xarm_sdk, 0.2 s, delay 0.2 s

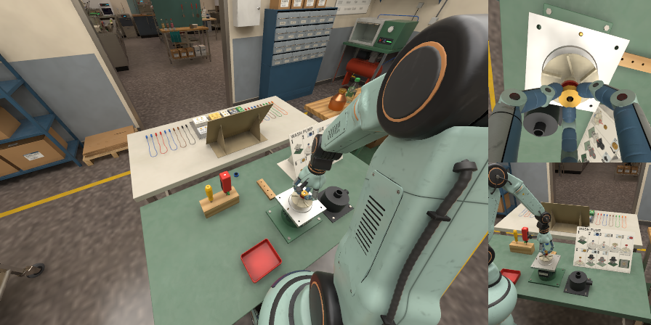R 325 -172 216, 0 0 -100, 100 -9 0, 21, tips 0 -18 146, 16 9 145, -16 9 146. Base. Camera 45 185 790, 66 -22 -72, -31 -95 0
arm.set_servo_cartesian([325.3, -172.0, 216.0, 179.8, 0.1, 84.8])
arm.set_gripper_position(124)
arm.move_thumb(0.0, -18.2, 145.7)
arm.move_index(15.9, 9.3, 145.5)
arm.move_middle(-16.2, 8.7, 145.6)
base.move(0.0, 0.0, 0.0)

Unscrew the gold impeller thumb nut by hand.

arm.set_servo_cartesian([325.3, -172.2, 217.1, 180.4, 0.3, 139.7])
arm.set_gripper_position(37)
arm.move_thumb(0.0, -4.0, 138.3)
arm.move_index(-1.6, -3.5, 133.6)
arm.move_middle(3.3, 1.1, 134.6)
